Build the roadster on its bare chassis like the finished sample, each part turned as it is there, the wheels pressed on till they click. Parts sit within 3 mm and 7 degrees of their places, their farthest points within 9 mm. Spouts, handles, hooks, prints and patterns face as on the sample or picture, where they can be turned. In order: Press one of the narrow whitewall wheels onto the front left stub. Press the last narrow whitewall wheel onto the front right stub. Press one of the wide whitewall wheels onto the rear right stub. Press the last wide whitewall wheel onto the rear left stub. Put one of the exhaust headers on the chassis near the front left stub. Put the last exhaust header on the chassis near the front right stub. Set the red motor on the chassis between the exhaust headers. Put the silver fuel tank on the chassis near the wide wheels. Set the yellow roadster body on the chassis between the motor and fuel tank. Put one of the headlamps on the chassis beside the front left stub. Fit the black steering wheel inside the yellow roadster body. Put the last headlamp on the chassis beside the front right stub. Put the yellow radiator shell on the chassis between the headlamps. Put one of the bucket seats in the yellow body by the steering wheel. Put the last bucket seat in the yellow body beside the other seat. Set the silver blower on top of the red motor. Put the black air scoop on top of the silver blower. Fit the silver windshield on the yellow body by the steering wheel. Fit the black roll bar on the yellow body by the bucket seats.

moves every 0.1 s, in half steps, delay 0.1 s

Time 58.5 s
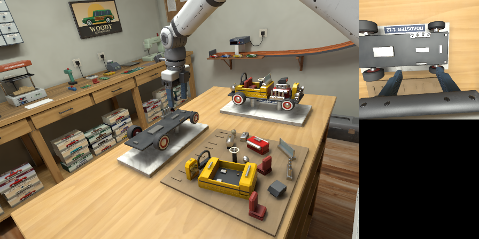C526 R488576431492599507559499581070e545480360

R601510407492492488500
R599516408492492488500
R597520409495492489500
R597524409495492489500
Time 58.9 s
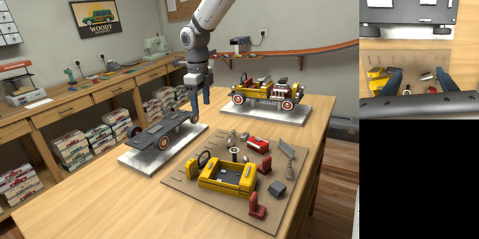C526 R509577412499600502554498584070e555466349

R597526409493492490500
R597530409493492490500
R595534409492492488500
R596536411492492488500
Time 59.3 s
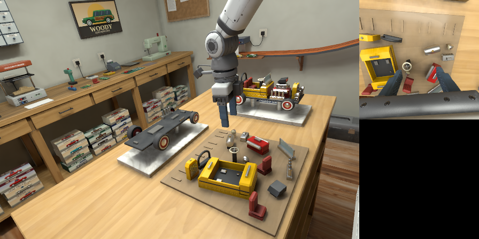C526 R529583393506600498549498587070e564459339

R594542415493492490500
R592546416493494490500
R586554421494494492500
R573558432495496494500
